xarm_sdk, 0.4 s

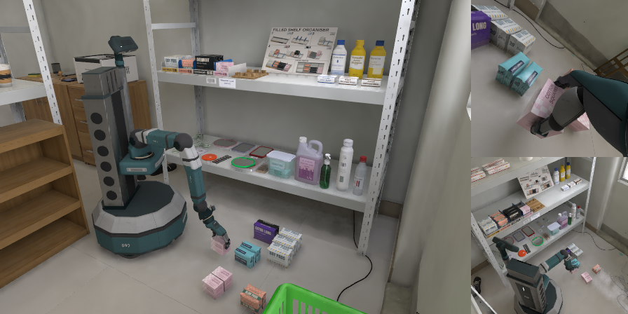R 530 -269 136, 5 6 -100, 79 -61 0, 79, tips 15 -1 124, 21 93 125, 4 94 125. Base. Camera 683 -1653 1253, -4 92 -40, 100 4 -1
arm.set_servo_cartesian([530.3, -268.9, 135.7, 179.9, -4.5, 52.2])
arm.set_gripper_position(702)
arm.move_thumb(14.7, -0.8, 124.1)
arm.move_index(21.3, 93.0, 124.8)
arm.move_middle(4.3, 94.1, 125.3)
base.move(0.0, 0.0, 0.0)

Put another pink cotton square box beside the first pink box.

arm.set_servo_cartesian([492.3, -246.5, 73.6, 180.3, -4.5, 52.2])
arm.set_gripper_position(569)
arm.move_thumb(14.8, 3.0, 123.9)
arm.move_index(21.3, 90.7, 125.1)
arm.move_middle(4.3, 91.3, 125.2)
